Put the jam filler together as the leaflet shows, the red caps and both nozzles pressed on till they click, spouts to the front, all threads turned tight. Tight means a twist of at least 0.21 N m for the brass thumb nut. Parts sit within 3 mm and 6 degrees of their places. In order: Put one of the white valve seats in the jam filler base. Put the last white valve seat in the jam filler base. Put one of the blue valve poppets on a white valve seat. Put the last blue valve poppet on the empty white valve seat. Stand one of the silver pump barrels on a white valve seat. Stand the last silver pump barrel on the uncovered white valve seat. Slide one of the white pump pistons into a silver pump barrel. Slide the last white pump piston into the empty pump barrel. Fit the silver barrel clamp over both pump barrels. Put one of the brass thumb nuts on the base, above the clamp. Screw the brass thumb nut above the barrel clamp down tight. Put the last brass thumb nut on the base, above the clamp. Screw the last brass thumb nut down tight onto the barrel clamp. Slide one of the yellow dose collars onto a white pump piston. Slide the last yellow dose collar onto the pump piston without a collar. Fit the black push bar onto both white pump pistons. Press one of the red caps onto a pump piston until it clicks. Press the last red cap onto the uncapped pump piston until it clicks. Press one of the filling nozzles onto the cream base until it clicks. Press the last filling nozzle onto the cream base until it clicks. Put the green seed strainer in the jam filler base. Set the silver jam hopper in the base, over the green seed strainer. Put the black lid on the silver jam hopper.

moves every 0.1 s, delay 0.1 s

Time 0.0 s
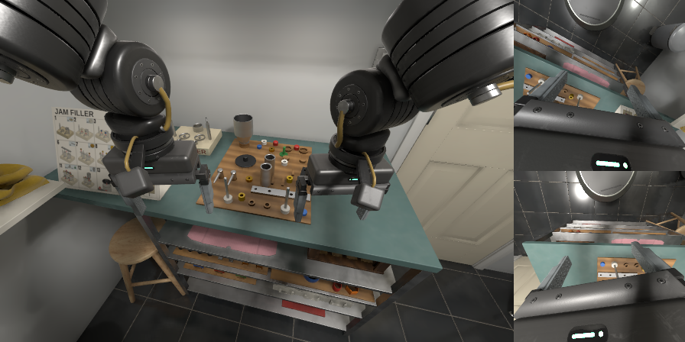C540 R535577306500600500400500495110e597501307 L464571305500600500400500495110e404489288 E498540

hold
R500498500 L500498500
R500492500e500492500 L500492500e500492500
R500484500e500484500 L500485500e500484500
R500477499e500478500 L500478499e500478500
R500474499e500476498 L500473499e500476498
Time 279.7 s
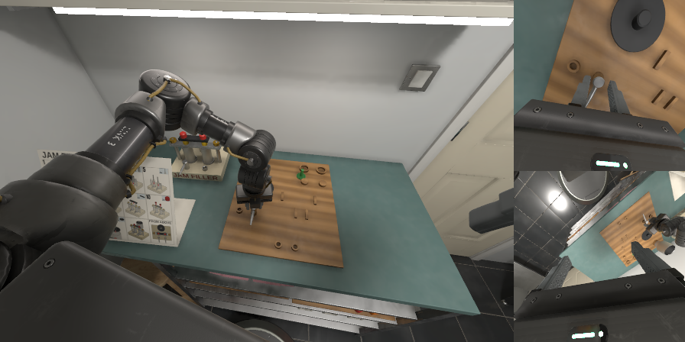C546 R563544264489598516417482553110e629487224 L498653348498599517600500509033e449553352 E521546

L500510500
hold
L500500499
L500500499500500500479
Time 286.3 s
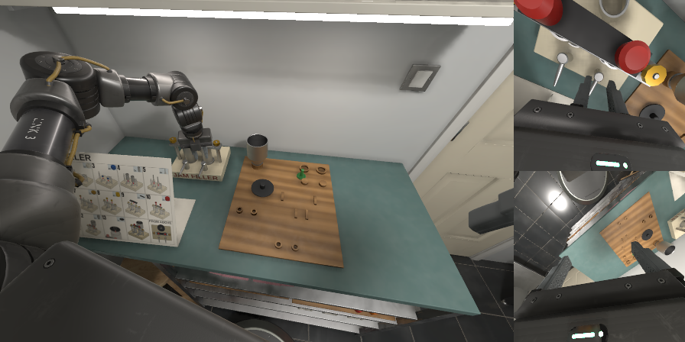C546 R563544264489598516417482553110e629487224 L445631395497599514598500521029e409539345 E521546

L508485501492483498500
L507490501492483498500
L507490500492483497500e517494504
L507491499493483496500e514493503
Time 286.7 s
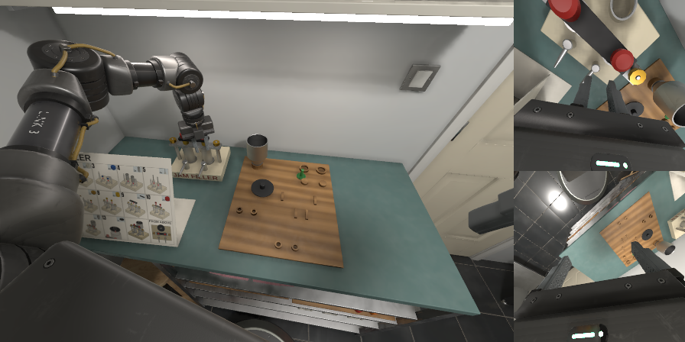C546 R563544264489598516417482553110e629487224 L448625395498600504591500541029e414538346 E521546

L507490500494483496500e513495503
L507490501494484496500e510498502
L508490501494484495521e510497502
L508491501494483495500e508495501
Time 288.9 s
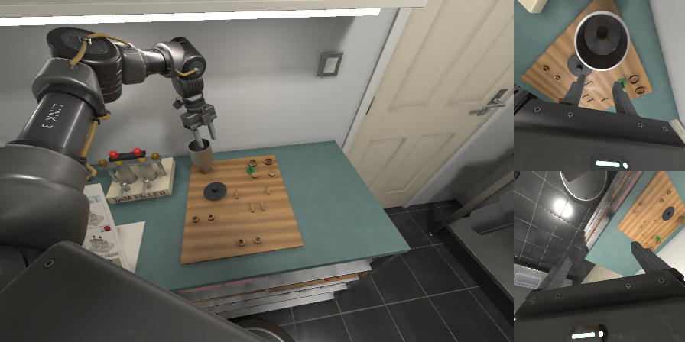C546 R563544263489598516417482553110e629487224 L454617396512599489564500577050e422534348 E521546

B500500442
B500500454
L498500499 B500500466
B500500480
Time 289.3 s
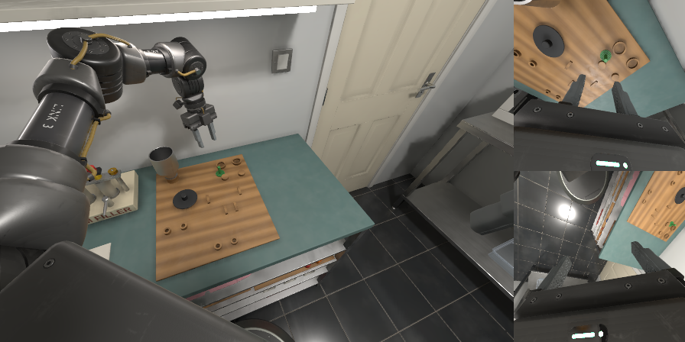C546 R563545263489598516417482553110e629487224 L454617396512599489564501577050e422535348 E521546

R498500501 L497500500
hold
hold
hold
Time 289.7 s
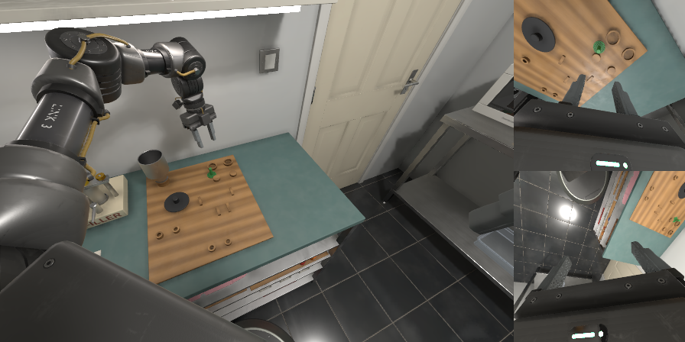C546 R563545264489598516417482553110e629487224 L453617396512599489564500577050e421535348 E521546

hold
hold
L495511499500499500500
L490524499500498500500
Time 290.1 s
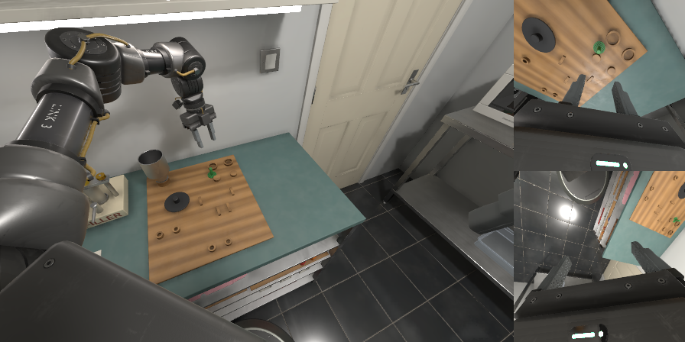C546 R563545264489598516417482553110e629487224 L454617396512599489564500577050e421535348 E521546

L491538499500498499500
L496546500500498499500
L500549500
L502544500500499500500
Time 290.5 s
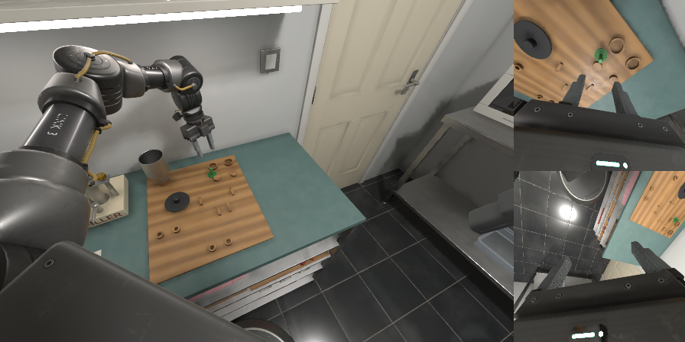C546 R563544264489598516417482553110e629487224 L451631396513599489562500578050e419543348 E521546

L501534500500499500500
L500524500
L500513500
hold
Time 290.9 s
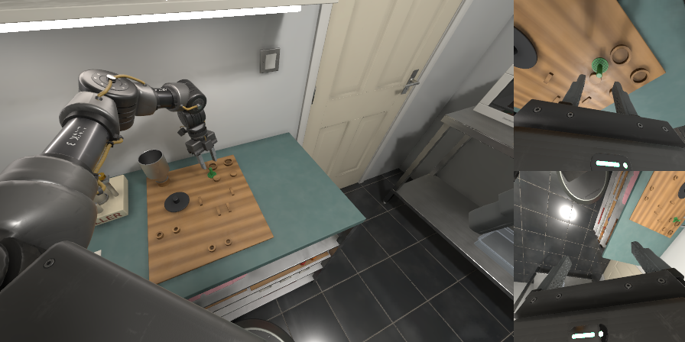C546 R563545264489598516417482553110e629487224 L451646396513599489561501579050e421553349 E521546

hold
hold
hold
hold
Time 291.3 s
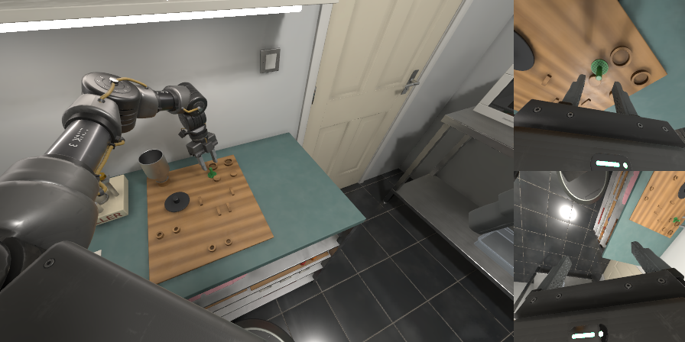C546 R563545264489598516417482553110e629487224 L451647396513599489561500579050e421554350 E521546

L500507498500500499473
L500514497
L500517498
L500514500
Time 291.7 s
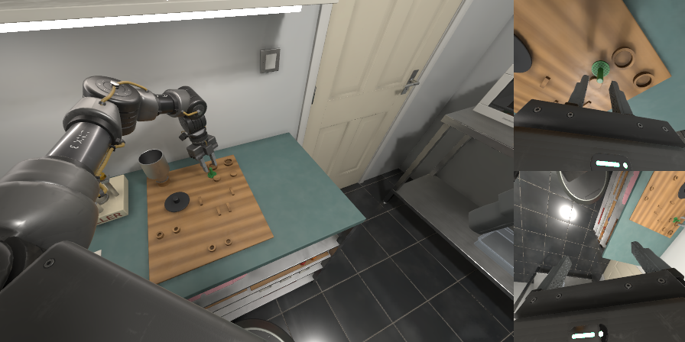C546 R563544264489598516417482553110e629487224 L451651395514598489561500579032e420555349 E521546

L500509500
hold
hold
L500499499500500500477
hold
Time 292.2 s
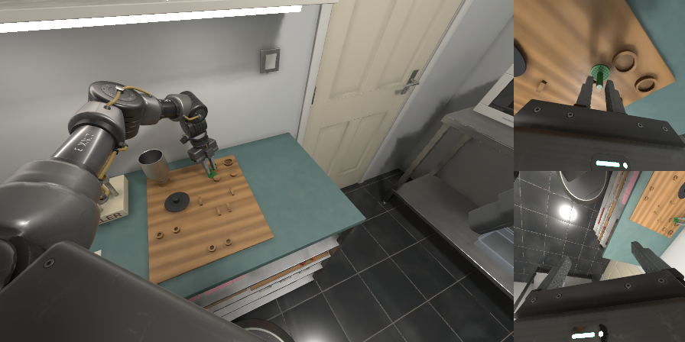C546 R563545264489598516417482553110e629487224 L451654395514598489561500579023e421558349 E521546

hold
hold
hold
hold
L500490500
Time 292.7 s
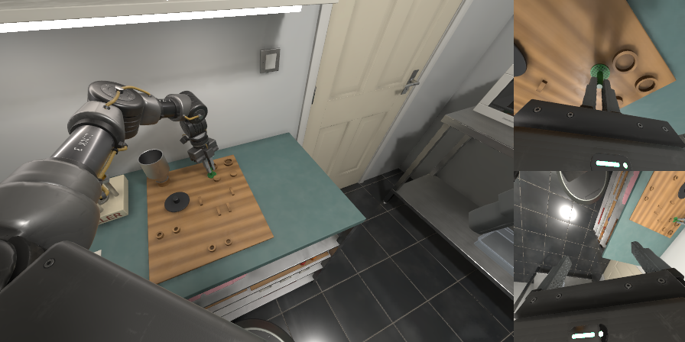C546 R563545264489598516417482553110e629487224 L451654395514598489561500579011e421558349 E521546

L499479500500499500500
L493466499500496500500
L486458497500492500500e477472493
L480452495499489500500e472468490
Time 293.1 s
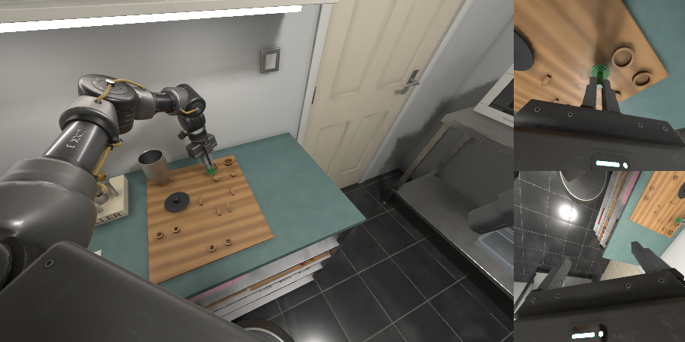C546 R563545264489598516417482553110e629487224 L450646395514598490559500580011e418553349 E521546

L476449494499487500500
L474451494499486500500
L471453494500484500500
L468464493499482500500e470479482
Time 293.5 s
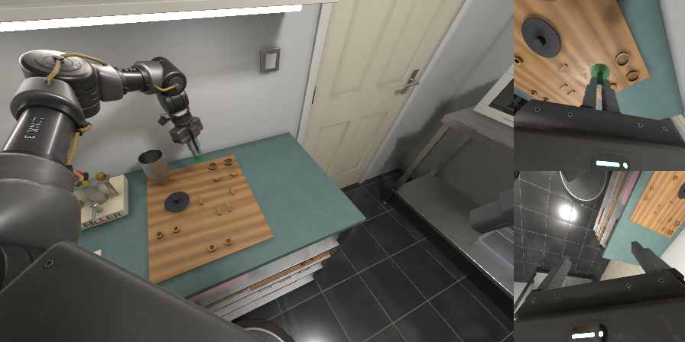C546 R563544264489598516417482553110e629487224 L441626393516598493544499590011e406541344 E521546

L466475492499481500500e471484482
L465486491499480500500e471493482
L464493492500480501500
L464497492500480500500
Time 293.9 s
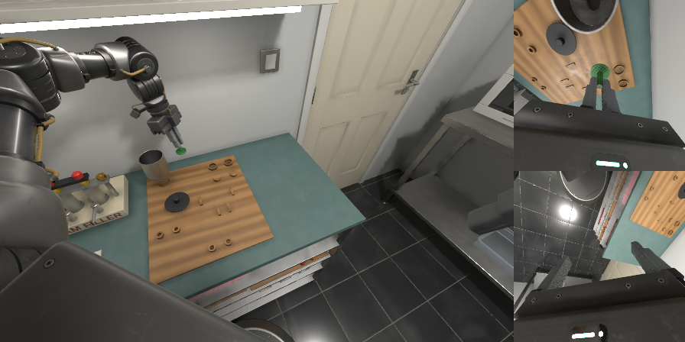C546 R563545264489598516417482553110e629487224 L427615390518598497519500598011e393535336 E521546

L464499493500481500500
L464500492500481500500
L465500492500480500500
L465500492499480501500
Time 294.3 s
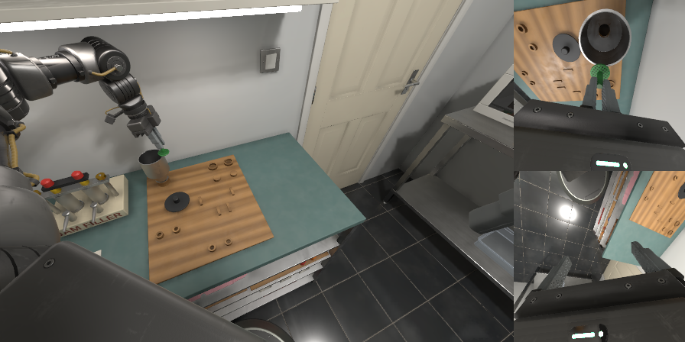C546 R563544264489598516417482553110e629487224 L413614386518598502491500600011e381537328 E521546

L464500492499481501500
L460500492500483500500
L456500490500486500500
L450500488500492500500
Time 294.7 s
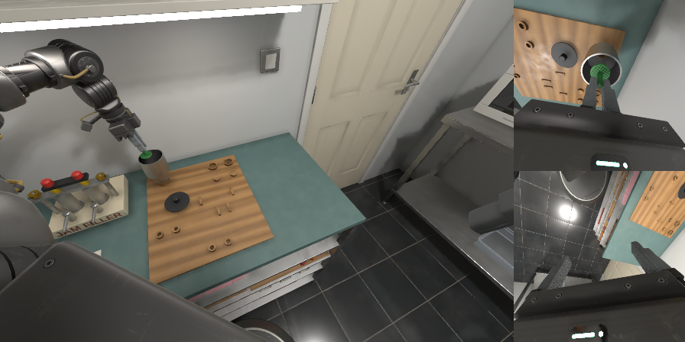C546 R563544264489598516417482553110e629487224 L395614383517598506462501593011e371541318 E521546

L447502487
L445508486
L446514487500500501500
L447518487
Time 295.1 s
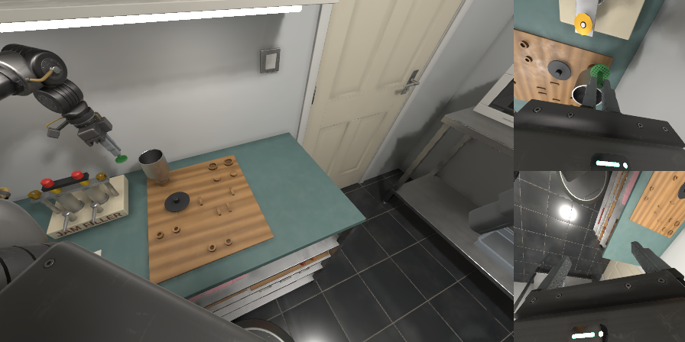C546 R563544264489598516417482553110e629487224 L376615378517598507458501591011e367544313 E521546

L448519488
L448520487
L449521488
L454522489e511508515
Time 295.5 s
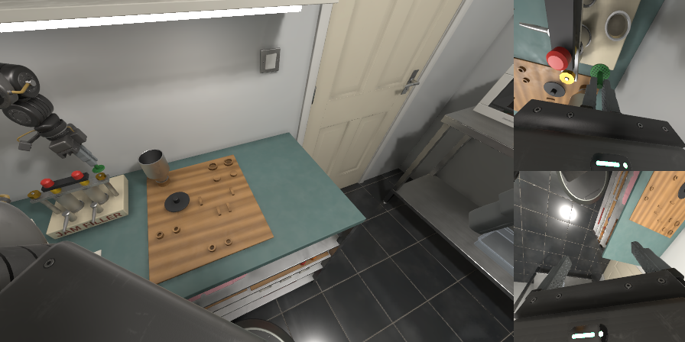C546 R563544264489598516417482553110e629487224 L354623372517598507458501591011e365547312 E521546

L462522492e512509517
L477521495e508512511
L491519498
L498513500
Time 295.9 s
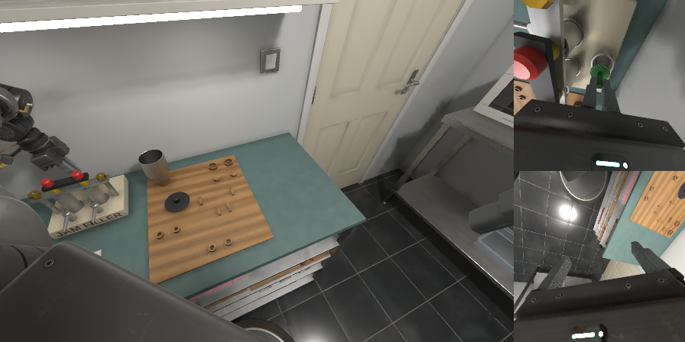C546 R563544264489598516417482553110e629487224 L339632368516598507458501591011e370551318 E521546

hold
L500500500
hold
hold
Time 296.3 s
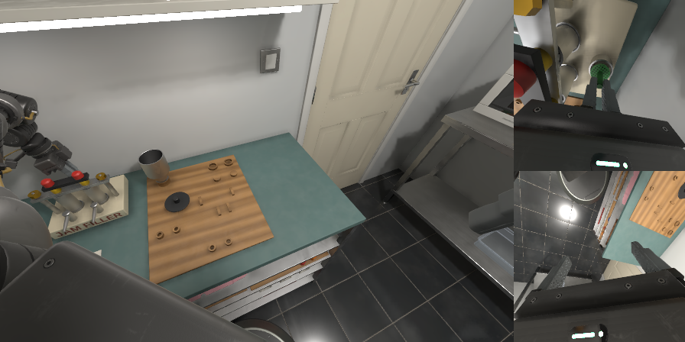C546 R563545264489598516417482553110e629487224 L338635369516598507458500591011e370553318 E521546

hold
L500502501
L501506502
L501512501
L501517500e501511501
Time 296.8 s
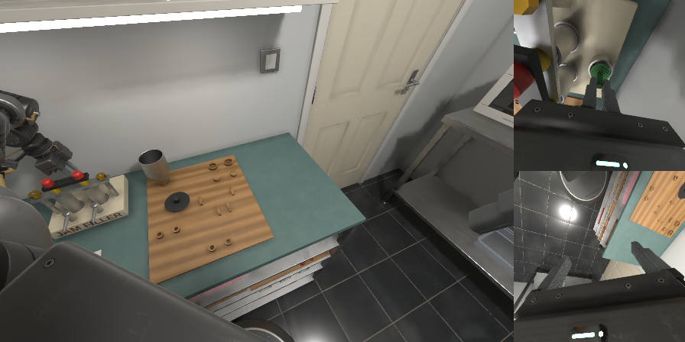C546 R563544264489598516417482553110e629487224 L338637369516598507458500591011e370554319 E521546

L500519500e502513501
L500517500e501510500
L500510500e499505500
Le500502499
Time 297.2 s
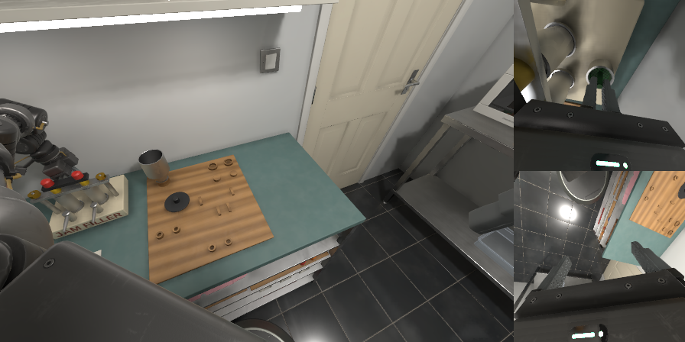C546 R563544264489598516417482553110e629487224 L339644369516598507458501591011e371558319 E521546

L500501500
hold
hold
L500501500500500500510
L500501500500500500508
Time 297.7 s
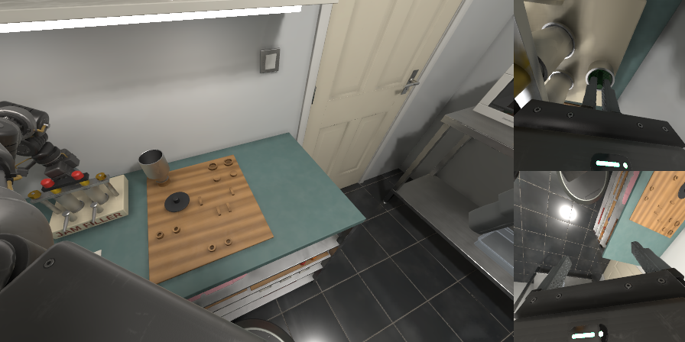C546 R563545264489598516417482553110e629487224 L339645369516598507458500591011e370559319 E521546

hold
hold
L500494500
L500484500
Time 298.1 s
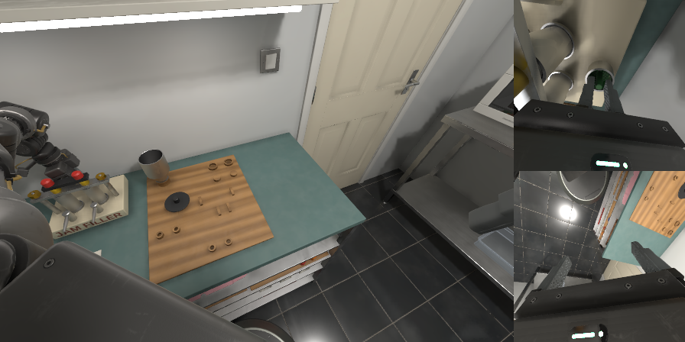C546 R563544264489598516417482553110e629487224 L339645369516598507458500591019e370559319 E521546

L502475502500502501500
L506471506499506503500
L511473511498511505500
L516481515497516507500
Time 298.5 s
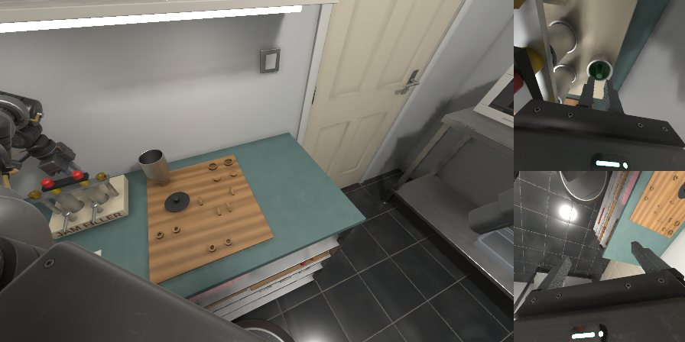C546 R563544264489598516417482553110e629487224 L340636370515599506461500592019e371554320 E521546

L518488516498518507500
L519492515498519507500
L518492513499519508500
L519491511499518508500
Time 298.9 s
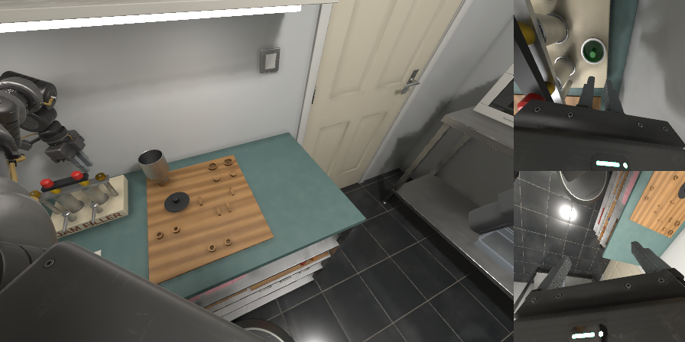C546 R563545264489598516417482553110e629487224 L346630376506600501484500599019e376549325 E521546

L519490510500518508500
L520491509501518508500
L520492509501518508500
L520491508501518507500
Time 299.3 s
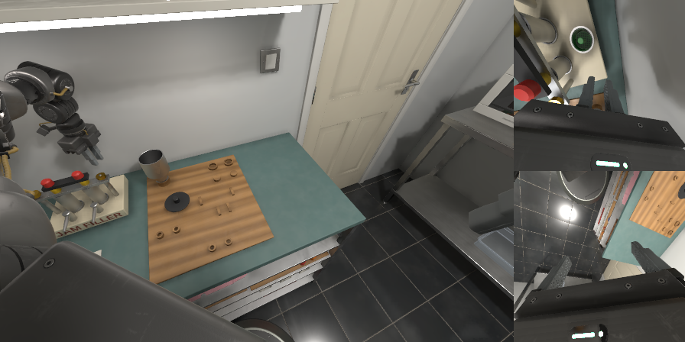C546 R563544264489598516417482553110e629487224 L354627381494600501511500599019e375545323 E521546

L521491507502518507540
L521491505503518507540
L521491505503518507540
L522491505503518507540e497492495
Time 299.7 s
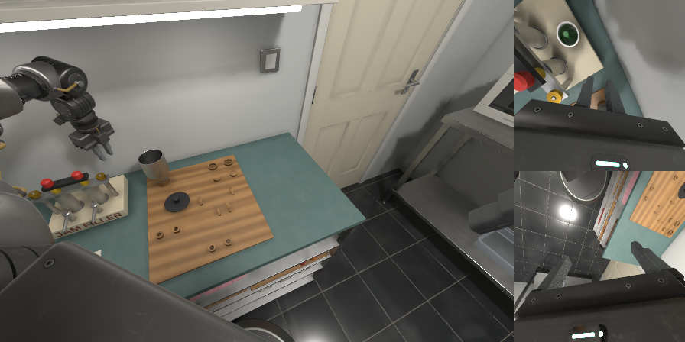C546 R563545264489598516417482553110e629487224 L362623384484599506536500593030e373542321 E521546

L523491504504519507540
L523491503504519506540
L522491503504518506540
L522491504505518505500
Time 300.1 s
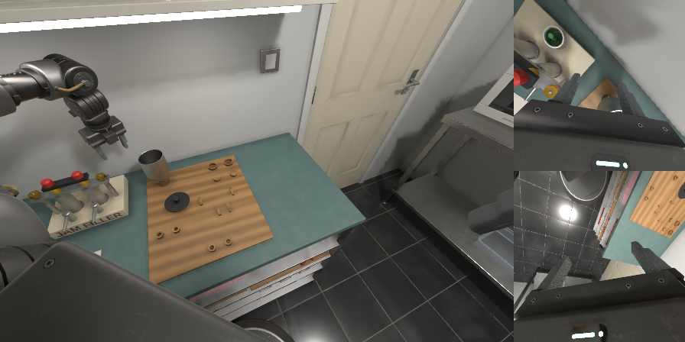C546 R563545264489598516417482553110e629487224 L372619386477596517559500580076e371540318 E521546

L523491504506518505500
L524491503506518505500
L525491503506518505500
L525491503506519504500
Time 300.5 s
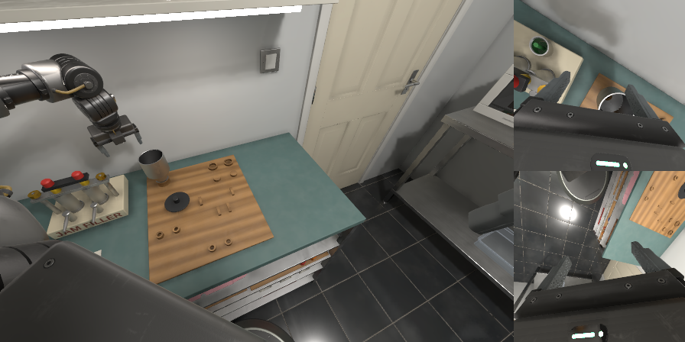C546 R563545264489598516417482553110e629487224 L381616387476592530578500563101e369540316 E521546

L525491503507519503500
L525491503507518503500
L525490504507518503500
L525490504507518502500
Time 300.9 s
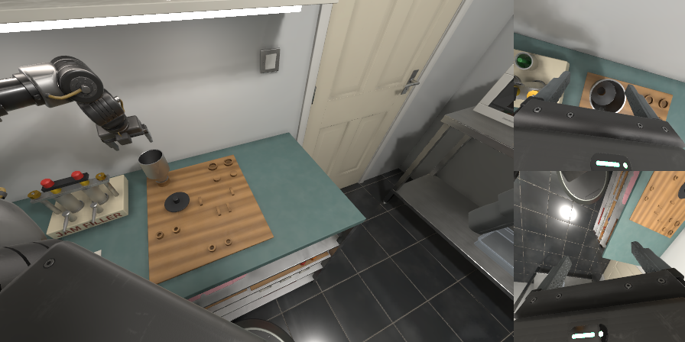C546 R563545264489598516417482553110e629487224 L391612389481587544592500540101e366541313 E521546

L525491505508518501500
L525491505508519501500
L525491505508519501500e493511492
L525490505507518500500e493513492
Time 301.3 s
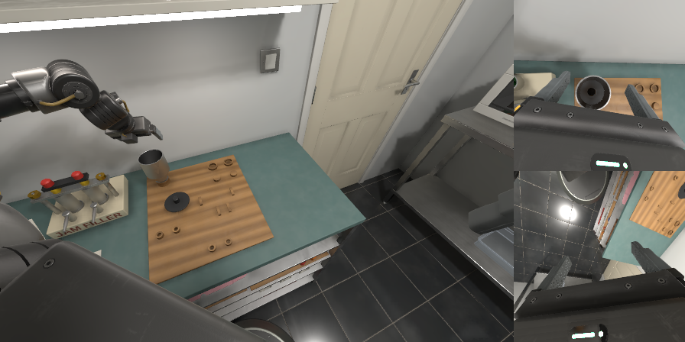C546 R563545264489598516417482553110e629487224 L402608391491582557599500515101e364544310 E521546

L519492504506514500500e495509494
L509496502
hold
hold
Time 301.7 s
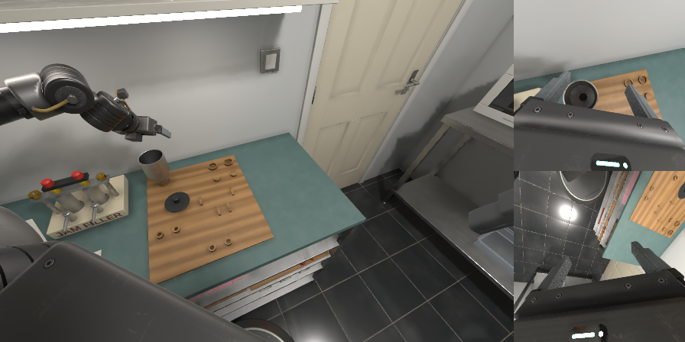C546 R563545264489598516417482553110e629487224 L409605392502577564600501496101e362547307 E521546

L500500500
hold
B500500508
B500500523
L499500500 B500500540
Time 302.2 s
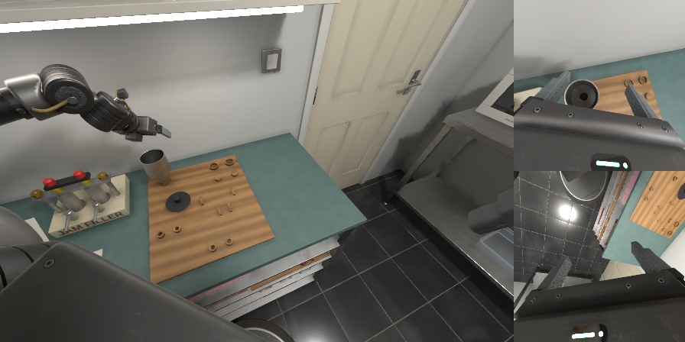C546 R563545264489598516417482553110e629487224 L409605392502577564600500496101e361547307 E521546

L497500500 B500500553
R497500501 B500500563
L497500499 B500500570
B500500571
